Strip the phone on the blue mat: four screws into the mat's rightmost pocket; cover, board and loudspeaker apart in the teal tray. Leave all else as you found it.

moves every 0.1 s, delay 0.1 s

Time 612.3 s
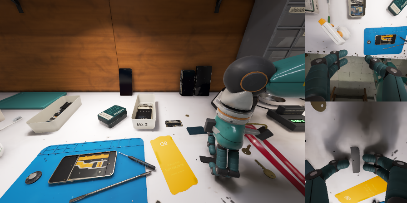C529 R542569299499600498480498402027t500477630i512521631m488522631e608497267 L404496292500600500600500502039t500529645i512472646m488472647e364442228 E499529

R500504500
R500504500
R500504500
R500500500
hold
hold
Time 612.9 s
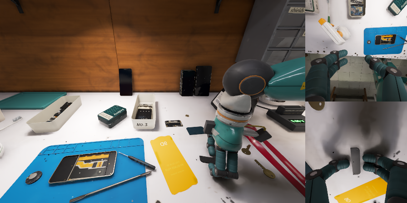C529 R542570299499600498480498402026t500478629i512521631m488522631e607497266 L404497292500600500600500502039t500529645i512472646m488472647e364442228 E499529

Rt500499501
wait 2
Rt500505500i500495500m500495500
hold
Ri500495500m500495500
Rt500503500i500495500m500495500
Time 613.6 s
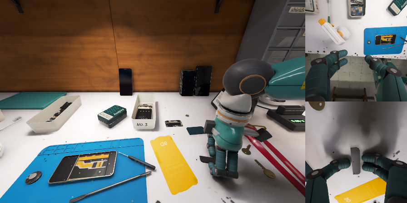C529 R542570299499600498480498402020t500481629i512518631m488519631e608497266 L404496292500600500600500502039t500529645i512472646m488472647e364442228 E499529

Ri500495500m500495500
Rt500502500i500495500m500495500
R499501500t500498500i500499500m500498500
Rt500500499i500499499m500499499
R500502500t500502498i500498498
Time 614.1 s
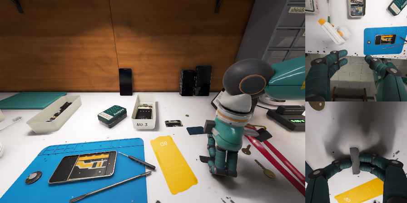C529 R541570299499600498480498402014t500483630i512513631m488514631e607497266 L404496292500600500600500502039t500529645i512472646m488472647e364442228 E499529

Rt500503499i500498499m500498499
hold
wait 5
R500497500
R500492500
R500488500
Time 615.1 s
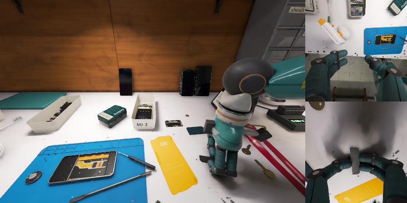C529 R541569299499600498480498402013t500483629i512513630m488513630e607497266 L404496292500600500600500502039t500529645i512472646m488472647e364442228 E499529

R500486500t500503499i500498499
R500491500
Rm500498499
hold
hold
R503497504499513500500
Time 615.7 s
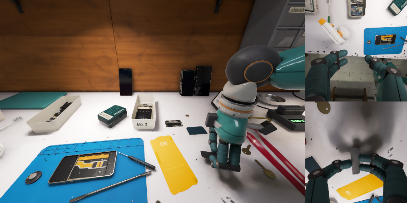C529 R541565299499600498480498402012t500483629i512513631m488513631e608495267 L404496292500600500600500502039t500529645i512472646m488472647e364442228 E499529

R505495508499526500500
R507495511500532500500
R508496513500532500500
R509496515500532500500
R509496516500532500500
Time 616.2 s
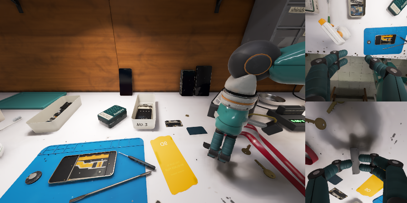C529 R544563303498600498441497419012t500483629i512513631m488513631e609496266 L404496292500600500600500502039t500529645i512472646m488472647e364442228 E499529

R510497517500532500500
R510498517500532499500
R510499517501531499500
R509499516501531500500
R508499515500532500500
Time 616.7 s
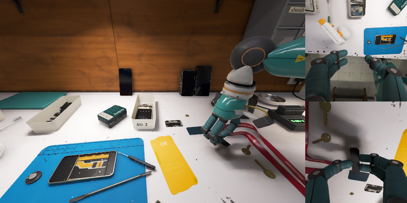C529 R549561312498600499406498467012t500483629i512513631m488513631e609497266 L404496292500600500600500502039t500529645i512472646m488472647e364442228 E499529

R508500514500532500500
R507502512501532500500
R506503510501529500500
R503503505500518500500
hold
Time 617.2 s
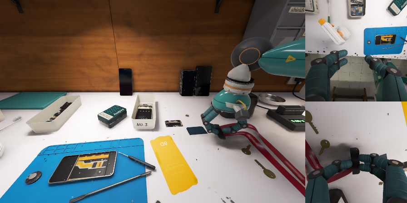C529 R553562320498600501403498525012t500483629i512513631m488513631e607500265 L404496292500600500600500502039t500529645i512472646m488472647e364442228 E499529

R500500500500501500500
hold
R500500499500501500500
R497502491500506500500
R495504484500510500500
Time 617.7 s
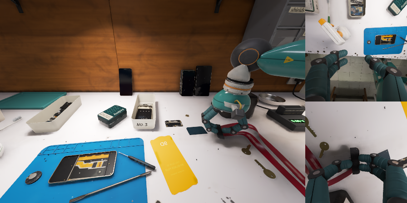C529 R554562320498600501405497532012t500483629i512513631m488513631e607500265 L404496292500600500600500502039t500529645i512472646m488472647e364442228 E499529

R496507488500508500500e502503496
R498510496
R499512500
R500512500
R502507503
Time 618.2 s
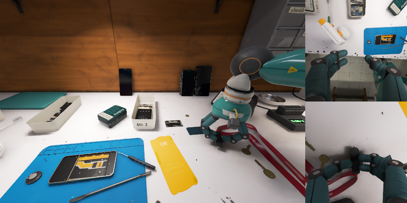C529 R552566315498600501409498541012t500483629i512513631m488513631e607502263 L404496292500600500600500502039t500529645i512472646m488472647e364442228 E499529

R503503505
R503500506
R502500506
R502500507
R502500506
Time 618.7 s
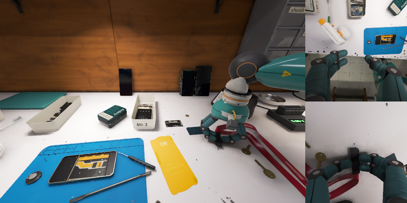C529 R553568318498600501409498541012t500483629i512513631m488513631e607503264 L404496292500600500600500502039t500529645i512472646m488472647e364442228 E499529

R501500501
R499501497
R499501497
hold
hold
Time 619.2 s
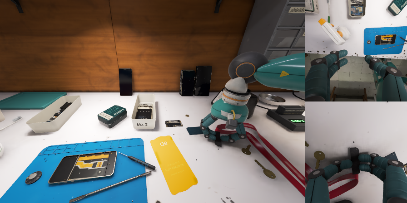C529 R553569318498600501409498541012t500483629i512513631m488513631e606503264 L404496292500600500600500502039t500529645i512472646m488472647e364442228 E499529

hold
R500501500
R500502500
R500503500
R500504500
R500504500
R500504500
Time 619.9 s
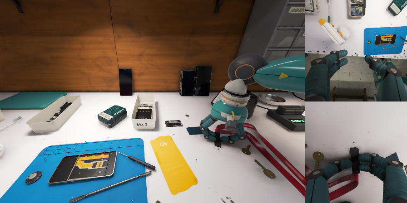C529 R553570318498600501409498541012t500483629i512513631m488513631e606503264 L404496292500600500600500502039t500529645i512472646m488472647e364442228 E499529

R500500500
hold
hold
hold
hold
hold
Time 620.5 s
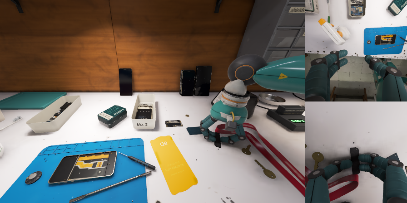C529 R553570318498600501409498541013t500483629i512513630m488513630e606503264 L404496292500600500600500502039t500529645i512472646m488472647e364442228 E499529

Rt500502499i500499500m500499500
Rt500501500i500499500m500499500
Rt500498500i500501500m500501500
Rt500497500i500503500m500503500
Rt500495500i500505500m500505500
Rt500493500i500510500m500510500
Ri500508500m500508500
hold
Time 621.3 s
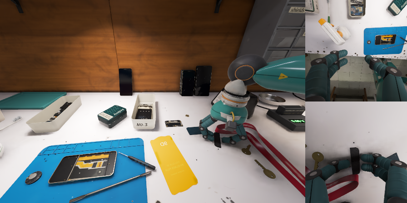C529 R553570318498600501409498541025t500477629i512520631m488520631e606503264 L404496292500600500600500502039t500529645i512472646m488472647e364442228 E499529

hold
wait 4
R500499500
R501498502
R504498507
R506498508
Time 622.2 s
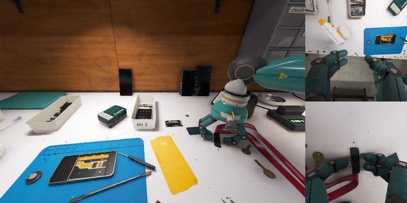C529 R554570319498600501409498541031t500475629i512523631m488523631e606503264 L404496292500600500600500502039t500529645i512472646m488472647e364442228 E499529

R503499505
hold
hold
hold
R500501500
R500502500
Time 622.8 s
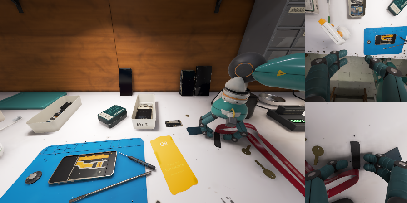C529 R555569321498600501409498541031t500475629i512523631m488523631e606503264 L404496292500600500600500502039t500529645i512472646m488472647e364442228 E499529

R500503500
R500503500
R500503500
R500503500
R500500500
hold
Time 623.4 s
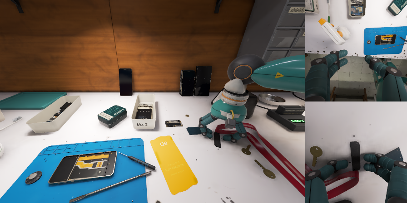C529 R555570321498600501409498541031t500475629i512523631m488523631e605503264 L404496292500600500600500502039t500529645i512472646m488472647e364442228 E499529

hold
Rt500501501
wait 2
Rt500501501i500499500m500499500
Rt500505500i500495500m500495500
hold
Ri500495500m500495500
Rt500503500i500495500m500495500
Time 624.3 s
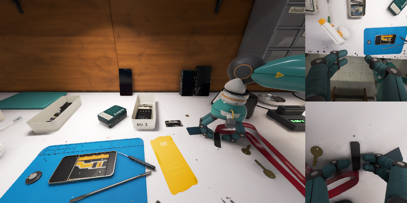C529 R555570321498600501409498541023t500479630i512520631m488520631e605503264 L404496292500600500600500502039t500529645i512472646m488472647e364442228 E499529

Ri500495500m500495500
Rt500503500i500495500m500495500
Rt500501500i500495500m500498500
Rt500500499i500499499m500499499
Rt500501498i500500499
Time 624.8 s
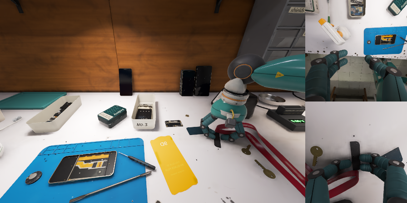C529 R555570321498600501409498541016t500481630i512514631m488515631e605503264 L404496292500600500600500502039t500529645i512472646m488472647e364442228 E499529

R501501499
Rt500503499i500499500m500498500
Ri500498500
hold
hold
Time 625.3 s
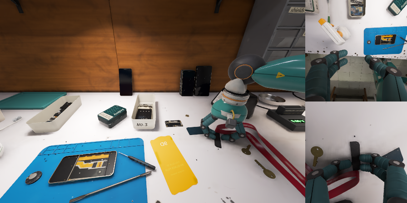C529 R555570321498600501409497541016t500481629i512515630m488515631e606503264 L404496292500600500600500502039t500529645i512472646m488472647e364442228 E499529

Rm500498499
hold
hold
hold
hold
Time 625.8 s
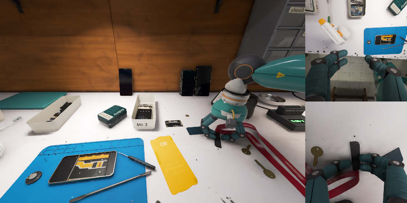C529 R555570321498600501409498541016t500481630i512514631m488515631e606503264 L404496292500600500600500502039t500529645i512472646m488472647e364442228 E499529

hold
hold
hold
hold
hold
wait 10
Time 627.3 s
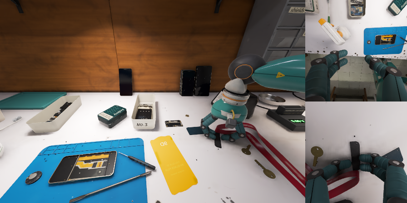C529 R555570321498600501409498541016t500481630i512514631m488515631e606503264 L404496292500600500600500502039t500529645i512472646m488472647e364442228 E499529

hold
hold
hold
hold
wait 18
R500498500
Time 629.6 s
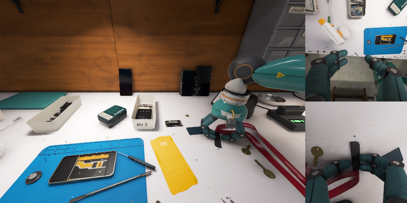C529 R555570321498600501409498541016t500481630i512514631m488515631e606503264 L404496292500600500600500502039t500529645i512472646m488472647e364442228 E499529

R500494500
R500489501i500498499
R499487501
R500491500
R500496500
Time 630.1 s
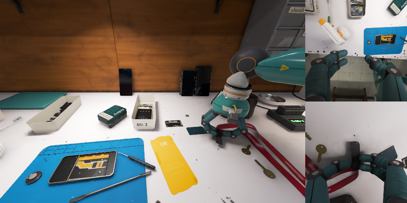C529 R555566321498600501409497541016t500481630i512514631m488515631e606501265 L404496292500600500600500502039t500529645i512472646m488472647e364442228 E499529

hold
hold
hold
hold
hold
R496498499500487500500m500498500
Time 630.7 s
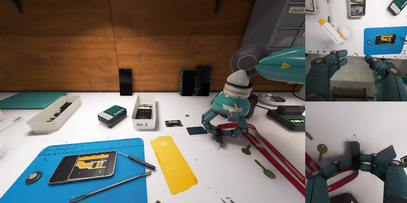C529 R555565321498600501409498541016t500481630i512514631m488515631e607501265 L404496292500600500600500502039t500529645i512472646m488472647e364442228 E499529

R491496499500474499500
R488495499500470499500
R486496498500470500500m500498499
R485496498500469500500
R485496497500469500500
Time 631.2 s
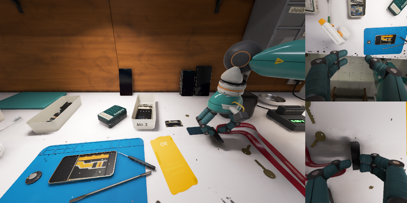C529 R549563320498600500400498495016t500482630i512514631m488515631e605499268 L404496292500600500600500502039t500529645i512472646m488472647e364442228 E499529

R483496498500470500500
R482497498499470500500
R481496498499470500500
R480496497500469500500
R480496497500469500500
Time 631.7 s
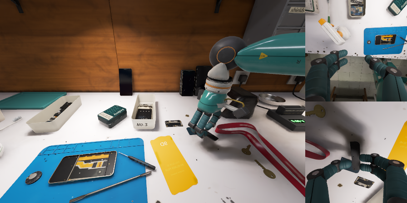C529 R540561319498600499419498441016t500481630i512514631m488514631e600496272 L404496292500600500600500502039t500529645i512472646m488472647e364442228 E499529

R479497497500470500500
R478497497500470500500
R478497497500470500500t500502499
R478497497500470500500
R478497498500470500500
